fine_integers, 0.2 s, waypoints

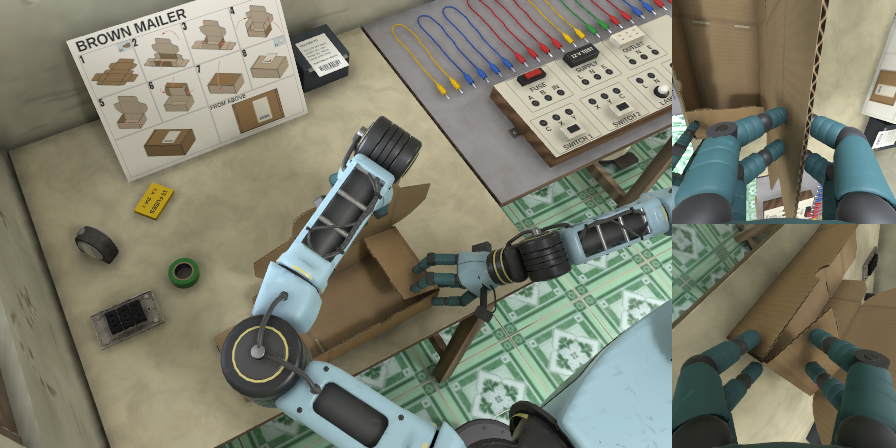R 394 9 83, 45 55 -70, 45 54 71, 44, tips 18 -30 131, 19 31 131, -19 30 131, -19 -30 131. L 527 94 244, 28 -1 -96, 96 0 28, 0, tips 18 9 128, 19 -4 127, -19 -5 127, -19 8 128. Base. Camera 94 435 1098, 42 -30 -86, -53 -85 3
39382,860,8267,9066,25209,10585,4447,1816,-2969,13095,1857,3098,13137,-1857,2965,13061,-1857,-3035,13108,52729,9441,24419,20714,20610,2860,0,1845,916,12760,1857,-372,12660,-1857,-489,12702,-1857,776,12796,0,0,0

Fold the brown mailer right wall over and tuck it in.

39665,1149,7889,9413,26107,9152,4750,1816,-3268,13095,1857,3245,13186,-1857,3265,13061,-1857,-3235,13108,52828,9452,23820,20713,20696,2825,0,1848,-617,11987,1857,1902,11145,-1857,1977,11036,-1857,-1833,11094,1,-4,-1
